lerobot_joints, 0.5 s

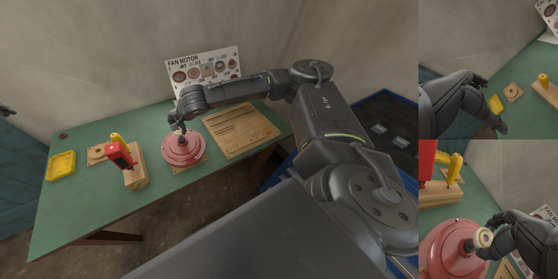R joints 90 46 -96 122 54 -65 64, 492 -93 157, 0 0 -100, 94 35 0, 41, tips 13 13 105, 21 67 105, 5 68 105, -8 36 47, -19 35 43. L joints 147 61 -129 114 91 -67 50, 502 270 348, 0 0 -100, -100 0 0, 81, tips 13 10 103, 18 -89 104, 3 -90 105, -11 -90 102, -24 -88 86. Torso joints 714. Base. Camera 119 -33 568, 53 -27 -80, -46 -89 0
{"right_j1.pos": 90.3, "right_j2.pos": 46.3, "right_j3.pos": -96.5, "right_j4.pos": 121.9, "right_j5.pos": 53.7, "right_j6.pos": -65.5, "right_j7.pos": 64.3, "right_grip.pos": 51, "right_thumb_x.pos": 12.9, "right_thumb_y.pos": 13.1, "right_thumb_z.pos": 104.5, "right_index_x.pos": 20.7, "right_index_y.pos": 66.7, "right_index_z.pos": 105.3, "right_middle_x.pos": 5.1, "right_middle_y.pos": 67.6, "right_middle_z.pos": 105.3, "right_ring_x.pos": -8.3, "right_ring_y.pos": 35.8, "right_ring_z.pos": 46.6, "right_little_x.pos": -18.6, "right_little_y.pos": 35.4, "right_little_z.pos": 42.9, "left_j1.pos": 147.0, "left_j2.pos": 60.9, "left_j3.pos": -128.7, "left_j4.pos": 113.9, "left_j5.pos": 90.5, "left_j6.pos": -67.1, "left_j7.pos": 49.6, "left_grip.pos": 100, "left_thumb_x.pos": 12.7, "left_thumb_y.pos": 10.3, "left_thumb_z.pos": 103.3, "left_index_x.pos": 17.7, "left_index_y.pos": -89.1, "left_index_z.pos": 104.2, "left_middle_x.pos": 3.3, "left_middle_y.pos": -89.6, "left_middle_z.pos": 105.2, "left_ring_x.pos": -10.5, "left_ring_y.pos": -90.1, "left_ring_z.pos": 102.1, "left_little_x.pos": -23.7, "left_little_y.pos": -87.9, "left_little_z.pos": 85.7, "t1.pos": 714.1, "forward.pos": 0.0, "left.pos": 0.0, "turn_left.pos": 0.0}

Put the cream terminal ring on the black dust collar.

{"right_j1.pos": 89.3, "right_j2.pos": 46.3, "right_j3.pos": -97.1, "right_j4.pos": 122.6, "right_j5.pos": 52.1, "right_j6.pos": -65.4, "right_j7.pos": 65.5, "right_grip.pos": 33, "right_thumb_x.pos": 13.8, "right_thumb_y.pos": 27.5, "right_thumb_z.pos": 102.2, "right_index_x.pos": 19.8, "right_index_y.pos": 59.0, "right_index_z.pos": 104.4, "right_middle_x.pos": 5.0, "right_middle_y.pos": 59.5, "right_middle_z.pos": 103.1, "right_ring_x.pos": -8.4, "right_ring_y.pos": 35.0, "right_ring_z.pos": 47.0, "right_little_x.pos": -18.4, "right_little_y.pos": 35.5, "right_little_z.pos": 43.1, "left_j1.pos": 147.0, "left_j2.pos": 60.9, "left_j3.pos": -128.6, "left_j4.pos": 113.8, "left_j5.pos": 90.5, "left_j6.pos": -67.1, "left_j7.pos": 49.6, "left_grip.pos": 100, "left_thumb_x.pos": 12.7, "left_thumb_y.pos": 10.3, "left_thumb_z.pos": 103.3, "left_index_x.pos": 17.7, "left_index_y.pos": -89.1, "left_index_z.pos": 104.2, "left_middle_x.pos": 3.3, "left_middle_y.pos": -89.6, "left_middle_z.pos": 105.2, "left_ring_x.pos": -10.5, "left_ring_y.pos": -90.1, "left_ring_z.pos": 102.1, "left_little_x.pos": -23.7, "left_little_y.pos": -87.9, "left_little_z.pos": 85.7, "t1.pos": 714.0, "forward.pos": 0.0, "left.pos": 0.0, "turn_left.pos": 0.0}
